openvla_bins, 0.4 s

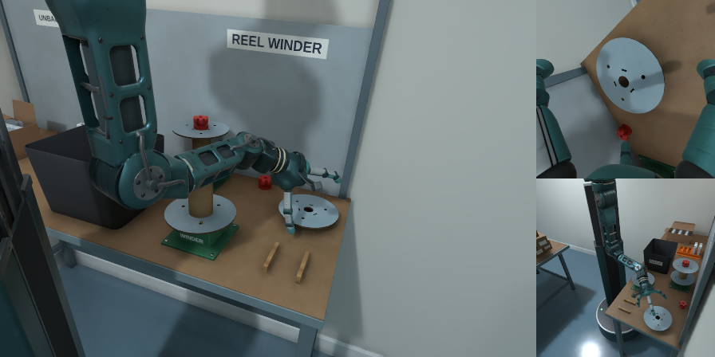R 89 49 841, 33 59 74, -92 38 11, 148, tips 0 -105 138, 90 52 140, -89 52 140. Base. Camera 514, 8 -88 -46

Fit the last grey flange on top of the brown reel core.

136 136 143 105 118 149 255 128 128 128 128 128 128 128 128 128 128 128 128
